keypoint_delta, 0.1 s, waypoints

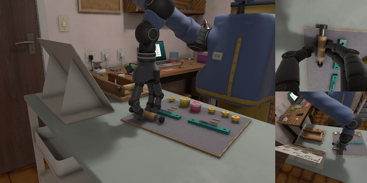R 29 287 705, 0 100 0, 65 0 76, 35, tips 0 -29 177, 15 28 178, -15 28 178. Base. Camera 319, 0 29 96, 100 0 0

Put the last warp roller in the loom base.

R500500501506500507493500491t500505500i500496500m500495500 B500500500
